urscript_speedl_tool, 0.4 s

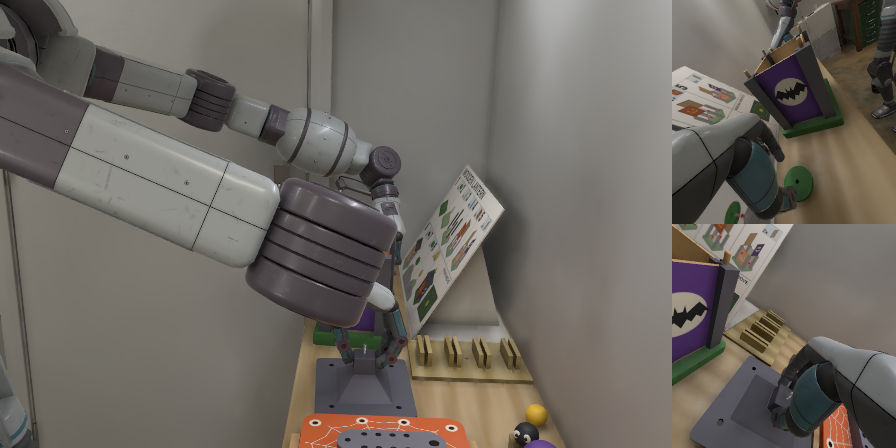R 62 526 1052, 0 100 0, 100 0 0, 33, tips 22 30 153, 30 83 155, 6 85 154. L 125 536 1498, 1 100 0, -27 1 96, 26, tips 22 -26 151, 23 -89 148, 8 -55 79. Base. Camera 1414, 1 27 96, 100 -2 0

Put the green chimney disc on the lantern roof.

speedl(in_tool([0.009, -0.012, -0.109, 0.00, 0.00, 0.02]), a=5) # right
rq_move(221) # right
set_thumb([0.005, 0.044, -0.016]) # right
set_index([-0.002, -0.027, -0.009]) # right
set_middle([0.000, -0.018, -0.006]) # right
speedl(in_tool([0.000, 0.001, 0.009, 0.00, 0.02, 0.09]), a=5) # left
rq_move(199) # left
set_thumb([0.000, 0.000, 0.000]) # left
set_index([0.000, 0.000, 0.000]) # left
set_middle([0.000, 0.000, 0.000]) # left
set_base([0.000, 0.000, 0.000])
